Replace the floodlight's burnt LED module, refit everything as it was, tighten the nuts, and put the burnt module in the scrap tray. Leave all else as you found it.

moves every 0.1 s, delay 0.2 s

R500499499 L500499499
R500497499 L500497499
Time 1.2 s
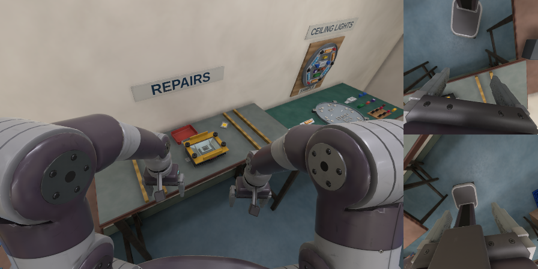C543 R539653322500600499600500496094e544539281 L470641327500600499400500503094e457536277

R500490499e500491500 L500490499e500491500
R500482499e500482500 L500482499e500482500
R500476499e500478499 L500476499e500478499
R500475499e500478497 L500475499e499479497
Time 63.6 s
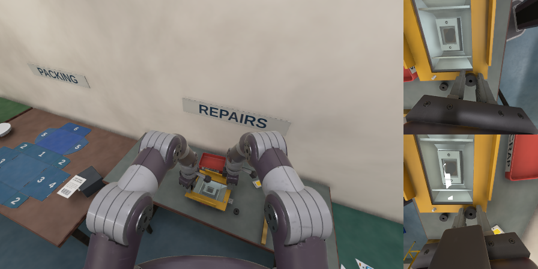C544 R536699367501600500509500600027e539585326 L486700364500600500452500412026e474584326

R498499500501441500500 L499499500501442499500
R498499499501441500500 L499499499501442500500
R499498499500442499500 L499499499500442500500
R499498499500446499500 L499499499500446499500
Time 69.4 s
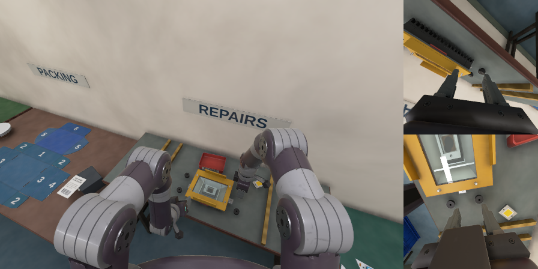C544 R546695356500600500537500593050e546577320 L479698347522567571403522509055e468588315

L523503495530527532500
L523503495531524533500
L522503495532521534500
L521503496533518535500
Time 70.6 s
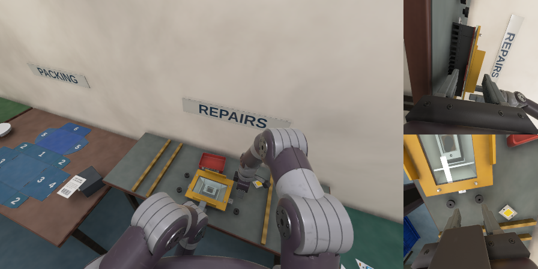C544 R546695356500600500537500593050e546577321 L501701344537501593499400501055e490634301

hold
hold
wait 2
L501497506500500499500
L503495514500501499500
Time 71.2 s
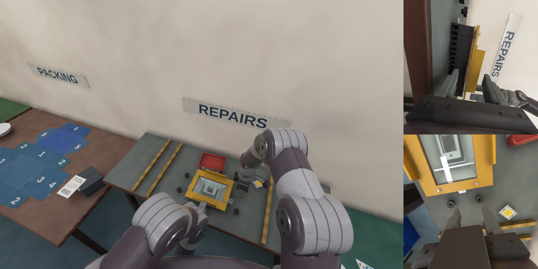C544 R546695356500600500537500593050e546577321 L501702344537500593501400500055e490634300

L504496516
L504498513
L502499507
L500499501500500500460
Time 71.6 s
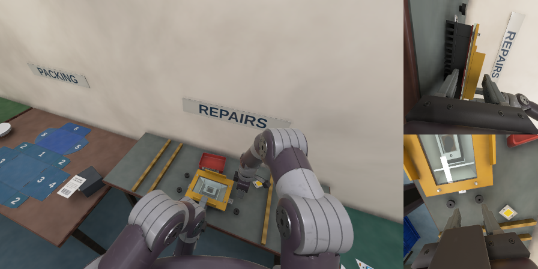C544 R546695357500600500537500593050e546577321 L503701349538500592500400500055e488633304

L500499499500500500460
L500498499500500500460
L499498499500500499467
L499498499
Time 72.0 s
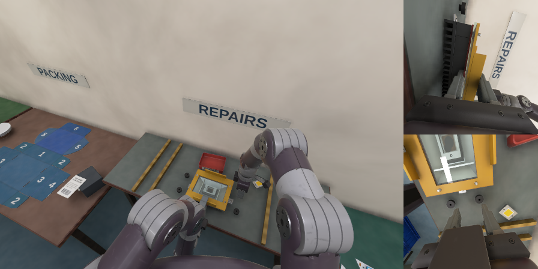C544 R546695356500600500537500593050e546577321 L503701351538500592500400500033e488632305

hold
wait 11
L500492499
L499486499
L499483499
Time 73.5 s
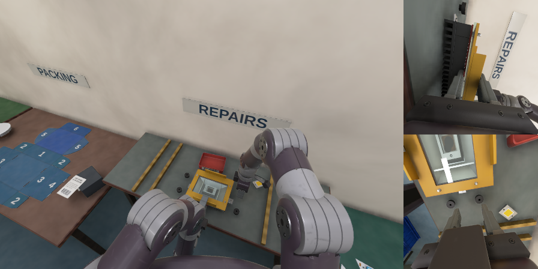C544 R546695356500600500537500593050e546577320 L503700351538501592500400501033e488632305

R498499499 L498483499
R490500501 L492484502
R481500503 L484485506
R474500505 L472490511
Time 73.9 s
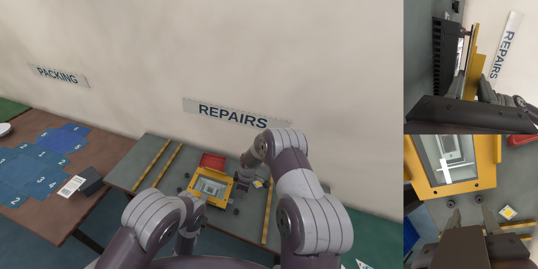C544 R546695356500600500537500593050e546577320 L503694350538501592500400501033e488626306

R470500506 L462496514
R468500506 L457499516501499500500
R469499506 L457499516e446499501
R470500505 L459498515502499500500
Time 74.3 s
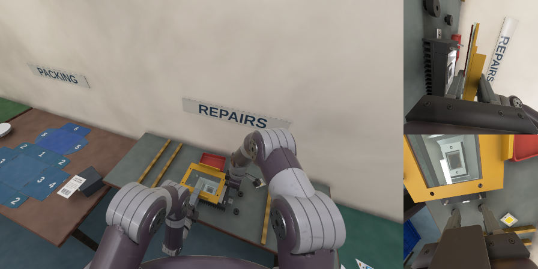C544 R538696359500600500537500593050e539579322 L494691354539501592499400501033e474623314

R470500505501501501500 L459497514
R471500505 L459498514
R472500506 L461498514
R475501505 L468498512501499500500
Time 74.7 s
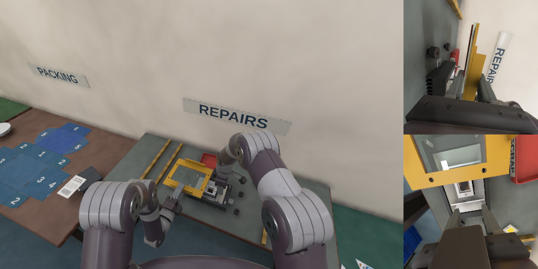C544 R525696362501600500538500593050e532582322 L477691361540501592499400501033e452622315

R481500504 L477498509
R490499501 L488498503501499500500
hold
hold
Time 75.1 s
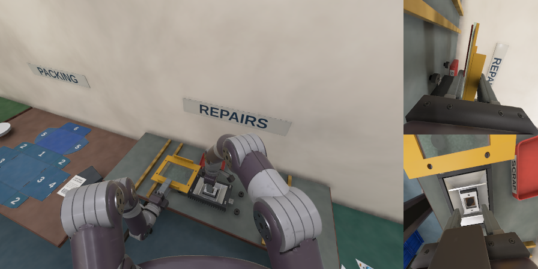C544 R512697365501600500538500592050e526585322 L461692368539501592499400501033e438622315

hold
hold
hold
hold
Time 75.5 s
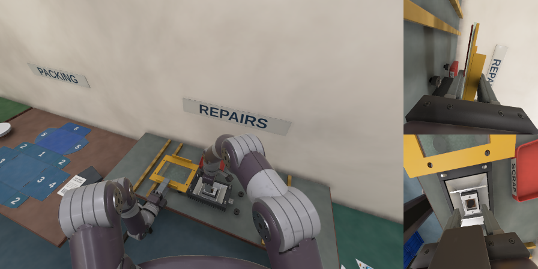C544 R511697365500600500538500592050e525585322 L460691368539501592500400501033e437622315

L501498499
hold
hold
hold
hold
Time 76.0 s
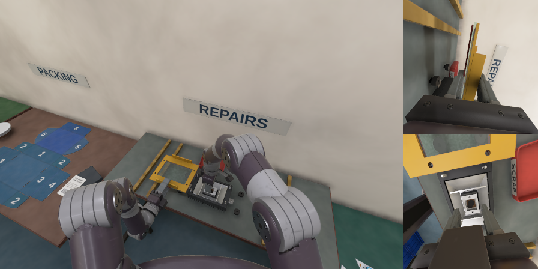C544 R511697365500600500538500592050e525585322 L460691368539501592500400501033e437622315

R502499499
hold
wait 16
R501507499
R501514499
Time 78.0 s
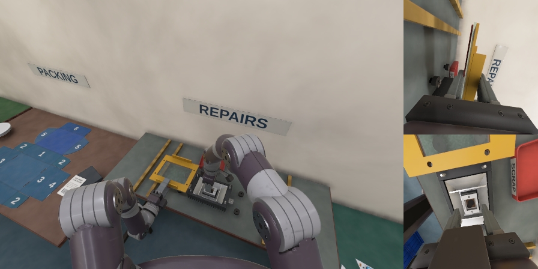C544 R511697365500600500538500592050e525585322 L460691368539501592500400501033e437622315

R502518499
R502519499
R501516498
R501511499
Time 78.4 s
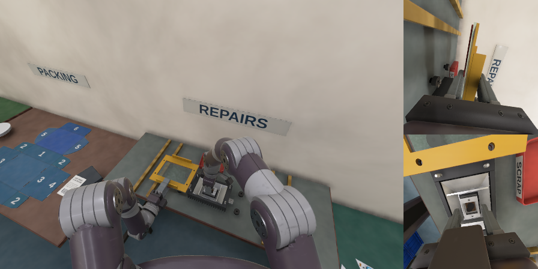C544 R512702365500600500538500592050e525589324 L460691368538501592500400501033e437622315

R501506498
hold
hold
hold
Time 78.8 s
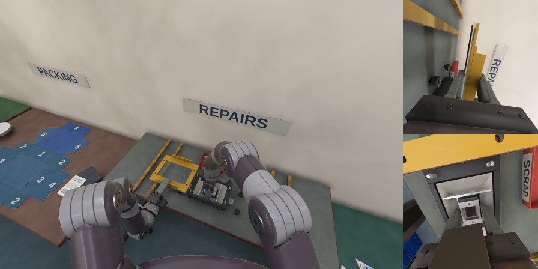C544 R512708365500600500538500592050e524594325 L460691368539501592500400501033e437622315

R501499499500500500460
R501499499500500500460
R501499499500500500490
R501499499500500500490
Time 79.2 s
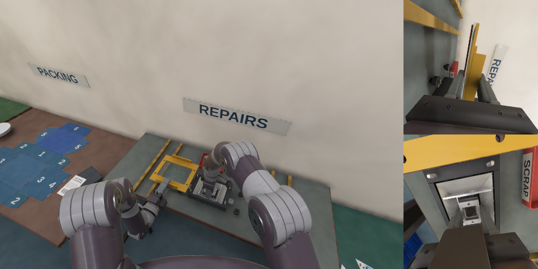C544 R512708365500600500538500592040e524594325 L460691368539501592500400501033e437622315

R501499499500500500490
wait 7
R501489499
R502479499
R507473503
R515472510
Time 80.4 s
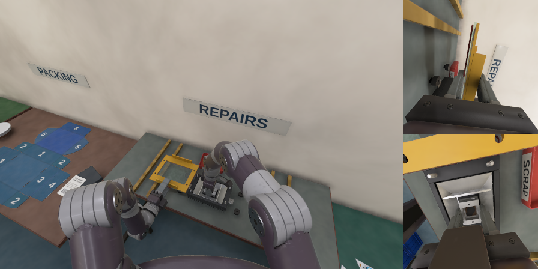C544 R512706365500600500538500592040e525592325 L460691368539501592500400501033e437622315

R527481521
R537493531
R542500535
R540506532
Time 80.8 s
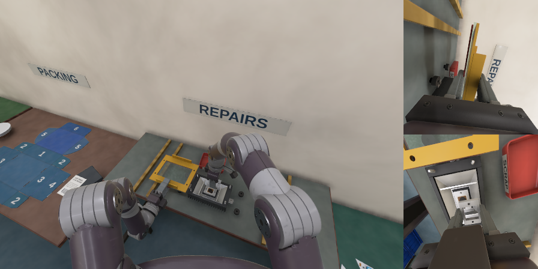C544 R518696371500600500538500592040e530586325 L460691369539501592500400501033e438622315

R527523521
R513539510
R505540503
R501532500
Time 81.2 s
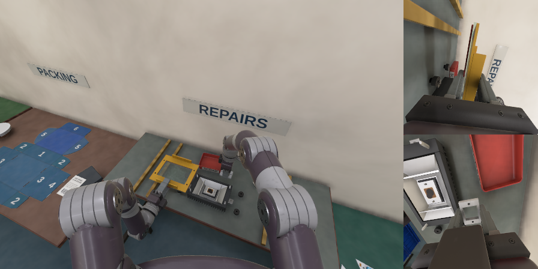C544 R533698383499600499538501592040e539597331 L460692368539501592500400502033e437622314

R500521498
R500511498
hold
R500500498
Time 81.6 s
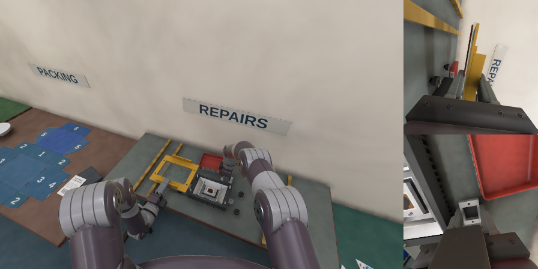C544 R535715385500600500538500592040e540610333 L460691368538501592500400501033e437622314

hold
hold
hold
hold
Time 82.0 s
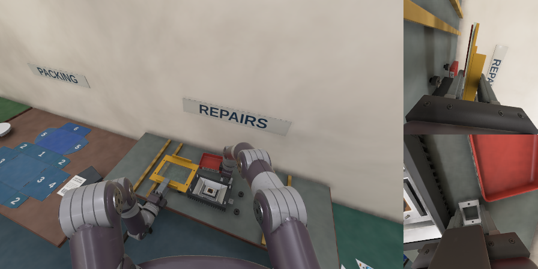C544 R535716385500600500538500592040e539611333 L460691368539501592500400501033e437622315

hold
hold
R501499499500500500510
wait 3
R500493498
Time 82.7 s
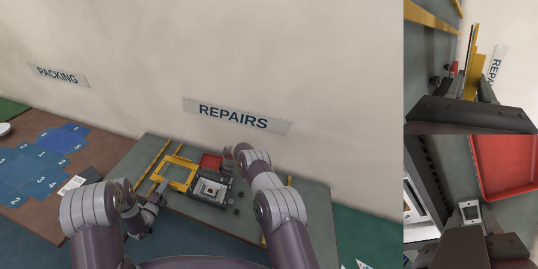C544 R535716385500600500538500592050e539611333 L460691368539501592500400501033e437622315

R500483498
R500471498
R500459497
R492460491500500500496
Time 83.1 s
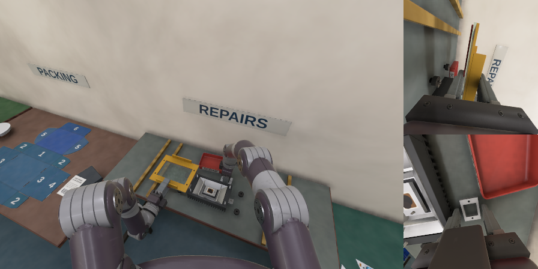C544 R535711384500600500538500592050e539608333 L460691368539501592500400501033e437622314

R478473479
R468486470
R464494467
R464502468
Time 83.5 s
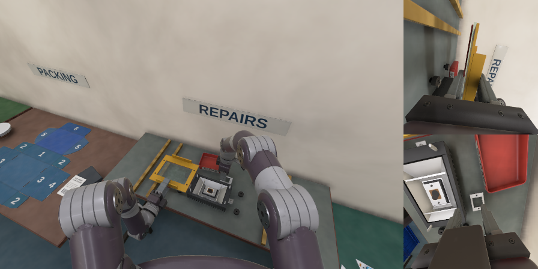C544 R528697379500600501538499592046e536592329 L460691368538501592500400501033e437622315

R467510470
R476517478
R490522489
R499521497
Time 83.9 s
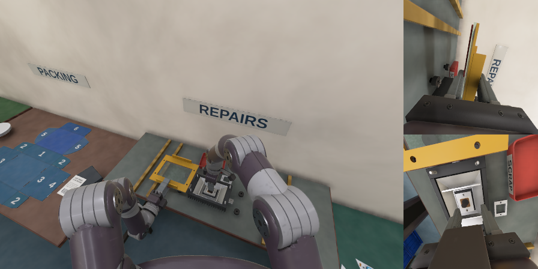C544 R513700367501600501538499592046e527587324 L460691369538501592500400501033e438622315

R501516499
R501511498500500501497
R501506498
R501502499
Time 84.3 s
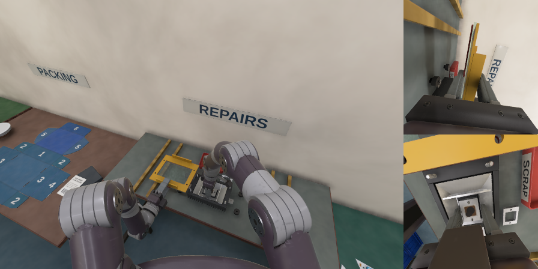C544 R512708365500600500538500592046e524594325 L460692368539501592500400502033e437622315

hold
hold
R500500499500500500490
R500500499500500500490
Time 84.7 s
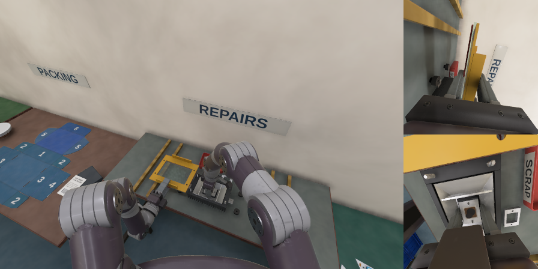C544 R512709366500600500538500592043e524595326 L460691369538501592500400501033e437622315

R501500499500500500490
R501500499500500500490
R501500499500500500490
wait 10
R501499499
R501491499
R501481499
R503470500
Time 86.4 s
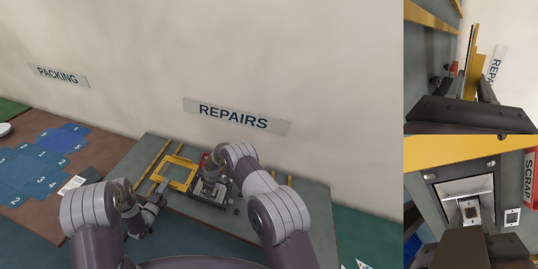C544 R512709365500600500538500592041e524595326 L460691369539501592500400501033e437622315

R508465502
R524475509
R539489517
R546496522
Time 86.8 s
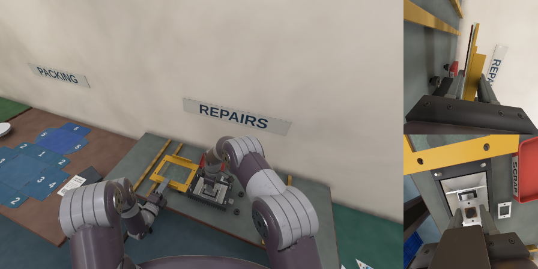C544 R513698366500600501538499592041e526586323 L460691368539501592500400501033e437622315

R547498523
R547499522
R547500520
R546503520
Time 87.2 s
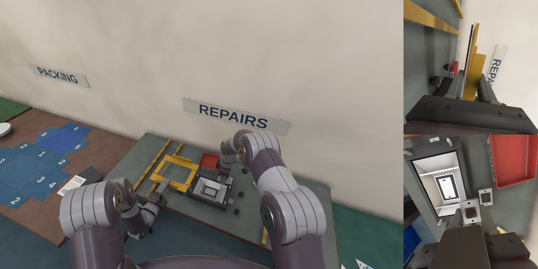C544 R531695375499600500538501592041e538587327 L460691368539501592500400502033e437622315

R541509519
R526525512
R511540504
R502538500
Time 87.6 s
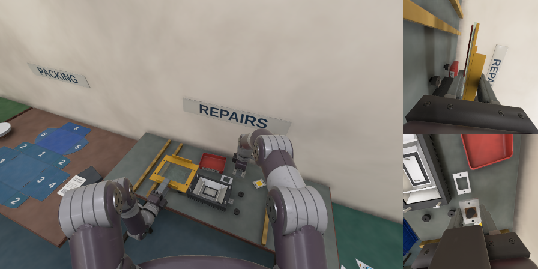C544 R551698384499600500538501592041e549594331 L460691368539501592500400501033e437622315

R499528499
R499517498
R500509498
R500503499
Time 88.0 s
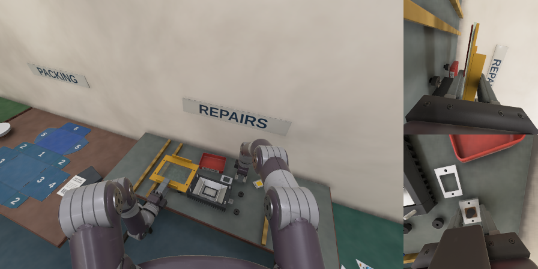C544 R554713385500600500538500592041e551608333 L460691368539501592500400502033e437622314

hold
hold
hold
hold
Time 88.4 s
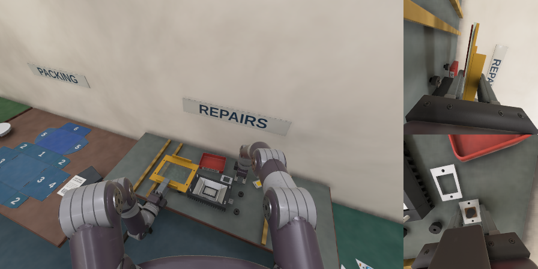C544 R553716385500600500538500592041e551610334 L460691368539501592500400501033e437622315

hold
R500499498500500500510
R500499498500500500507
R500498499
R500490499500499500500
R501480499500497500500
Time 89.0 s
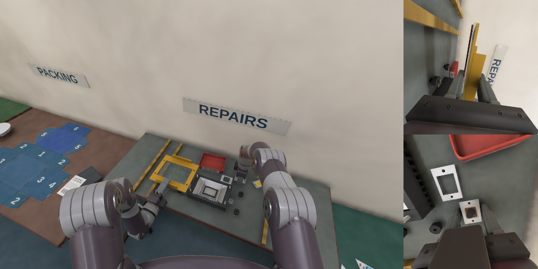C544 R553716385500600500538500592048e551610334 L460691368539501592500400501033e437622315

R501468498500491500500
R503461497500484500508
R517466494500480499500
R533476491500477499500
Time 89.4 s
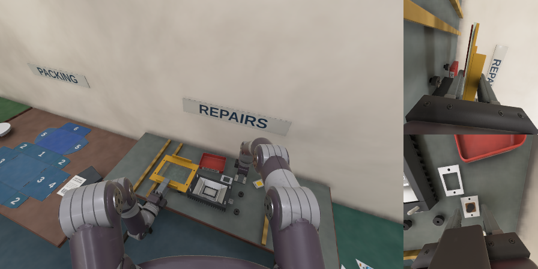C544 R553708385500600500532500595048e551603333 L460691368539501592500400501033e437622314

R543488489499478500500
R546498488499479500500
R539513490500478500500
R529524492500479499500
